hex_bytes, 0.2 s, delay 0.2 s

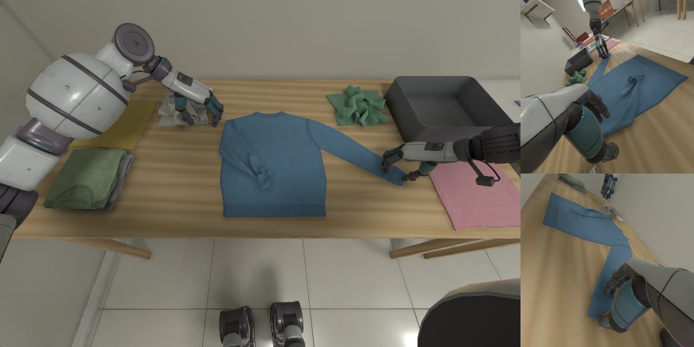R 471 580 342, 0 100 1, -80 0 60, 39, tips 22 28 154, 30 87 155, 6 88 154. L -194 478 483, -1 100 0, -100 -1 -1, 57, tips 22 -19 153, 30 -97 154, 5 -96 155. Base. Head -6 60. Camera 1382, 0 86 50, 100 0 0

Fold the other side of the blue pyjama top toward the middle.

807823808800800800D057FF8268018007C38018007CB800800800800800800800863800800800800800800800800800800800800800800
